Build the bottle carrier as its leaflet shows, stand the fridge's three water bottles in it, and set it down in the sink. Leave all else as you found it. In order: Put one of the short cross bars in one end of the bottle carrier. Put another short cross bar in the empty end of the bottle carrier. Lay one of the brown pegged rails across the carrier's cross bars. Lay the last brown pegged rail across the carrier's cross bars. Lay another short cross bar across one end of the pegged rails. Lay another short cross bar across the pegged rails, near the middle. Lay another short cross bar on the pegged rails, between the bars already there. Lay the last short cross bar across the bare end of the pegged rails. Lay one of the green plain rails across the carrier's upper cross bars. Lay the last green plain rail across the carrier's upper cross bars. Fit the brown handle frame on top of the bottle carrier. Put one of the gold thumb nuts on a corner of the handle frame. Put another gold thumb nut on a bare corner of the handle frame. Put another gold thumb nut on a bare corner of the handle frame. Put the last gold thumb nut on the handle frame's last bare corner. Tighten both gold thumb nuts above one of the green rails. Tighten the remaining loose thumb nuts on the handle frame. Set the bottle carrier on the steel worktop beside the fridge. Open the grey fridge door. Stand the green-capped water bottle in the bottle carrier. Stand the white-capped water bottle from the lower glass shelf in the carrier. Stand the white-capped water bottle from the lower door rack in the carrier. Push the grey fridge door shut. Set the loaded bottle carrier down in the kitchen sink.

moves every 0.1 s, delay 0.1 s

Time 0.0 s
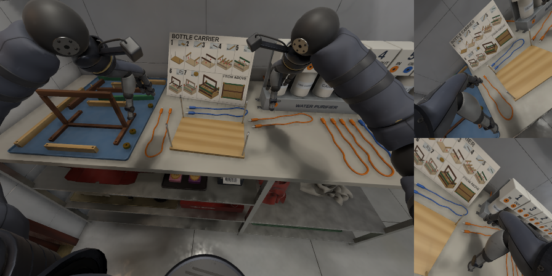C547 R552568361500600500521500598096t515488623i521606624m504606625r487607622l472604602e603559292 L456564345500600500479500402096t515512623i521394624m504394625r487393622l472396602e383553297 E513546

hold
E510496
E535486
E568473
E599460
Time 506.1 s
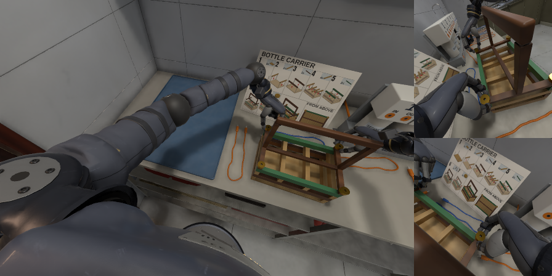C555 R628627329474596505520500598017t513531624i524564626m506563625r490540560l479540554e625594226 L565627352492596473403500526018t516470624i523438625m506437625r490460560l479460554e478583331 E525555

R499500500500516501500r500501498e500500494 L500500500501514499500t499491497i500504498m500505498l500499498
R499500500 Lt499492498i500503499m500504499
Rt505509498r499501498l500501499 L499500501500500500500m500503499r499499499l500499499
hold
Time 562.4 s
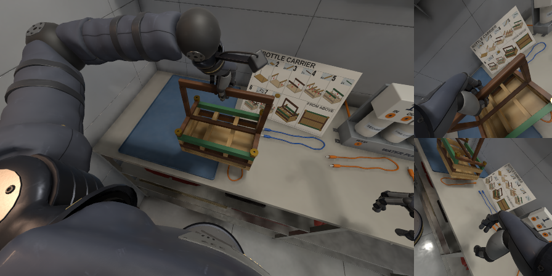C555 R617610265500600499473501596040t515520624i524575625m506574625r490540566l478539559e614591170 L514579342500600499453499412000t515458623i523444624m504450624r488446621l473445609e423543336 E525555

Li497516493m501503498l503504498
L500494498
hold
Lt499475487i499518492l502502499
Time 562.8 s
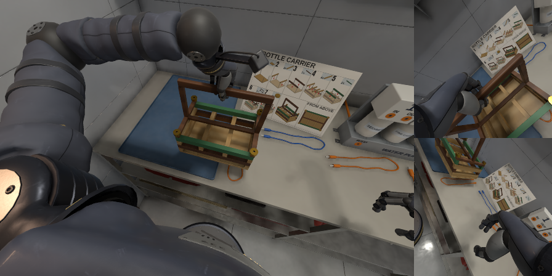C555 R617610265500600499473501596040t515520624i524575625m506574625r490540566l478539559e614591170 L514579341500600499453499412000t515458623i521443624m504450624r488447621l473446608e424543336 E525555

hold
hold
hold
hold
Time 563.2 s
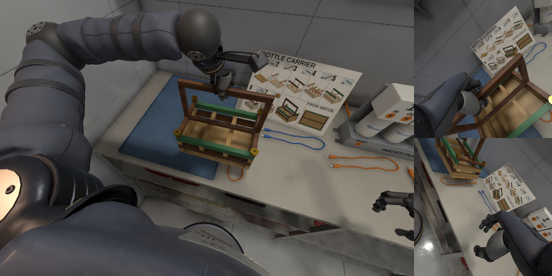C555 R617610265500600499473501596040t515520624i524575625m506574625r490540566l478539559e614591170 L514579341500600499453499412000t515458622i522444624m504450624r488447621l474445608e424543336 E525555

hold
hold
hold
Lt500475487i497517492m500502499l501503499
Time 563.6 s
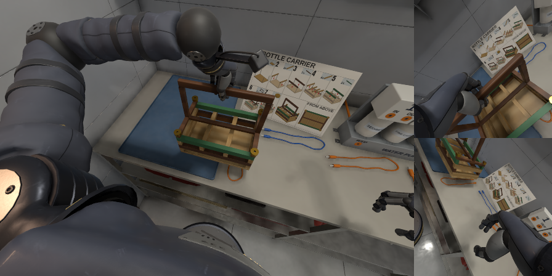C555 R617610265500600499473501596040t515520624i524575625m506574625r490540566l478539559e614591170 L514579341500600499453499412000t515458622i522444624m504450624r488447621l474445608e424543336 E525555

hold
B500500497
Li502519492m500504499 B500500492
Lt502476488i503521491m501508496 B500500486
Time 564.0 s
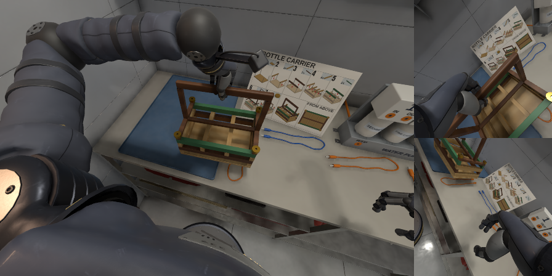C555 R617610265500600499473501596040t515520624i524575625m506574625r490540566l478539559e614591170 L514579341500600499453499412000t514457622i517443624m504450624r488448620l474447608e424543336 E525555

Lr500502499l499498501 B500500482
B500500478
R500500498 L501494498501501500500 B500500474
Lt500475487i498518492l500502499 B500500470
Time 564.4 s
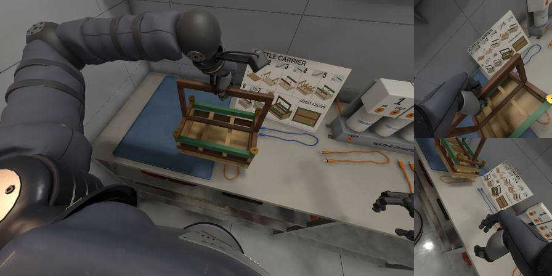C555 R617610265500600499473501596040t515520624i524575625m506574625r490540566l478539559e614591170 L514579341500600499454499411000t515458622i521444624m505451624r487448620l473445609e424543336 E525555

Li498516493m499506496l501504499 B500500466
R500499498 B500500461
Lt501475488i502518492l502502499 B500500457
B500500454
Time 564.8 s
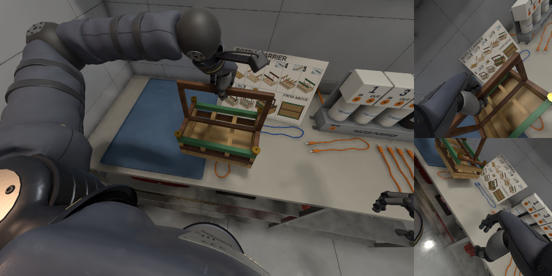C555 R617610265500600499473501596040t515520624i524575625m506574625r490540566l478539559e614591170 L514579341500600499453499412000t515457622i519444624m504452624r487448620l473447609e424543336 E525555

R500500498 L501495498 B500500450
B500500446
B500500442
B500500439
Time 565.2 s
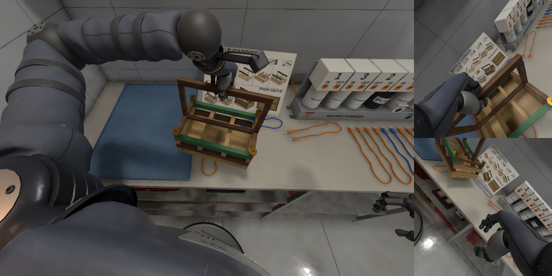C555 R617610265500600499473501596040t515520624i524575625m506574625r490540566l478539559e614592170 L514579341500600499453499412000t514457623i519444624m503452623r487448620l474445608e424543336 E525555

L500494498 B500500436
B500500433
R500499498 B500500430
B500500427
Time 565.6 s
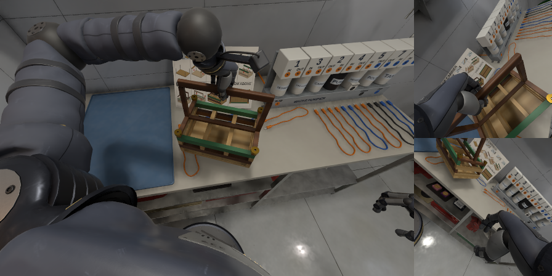C555 R617610265500600499473501596040t515520624i524575625m506574625r490540566l478539559e613592170 L514579341500600499453499412000t514457623i519444624m503452623r487448620l474446608e424543336 E525555

R500500497 B500500425
Li501520491m501505497r501501500l499501500 B500500423
B500500420
L500494498 B500500418
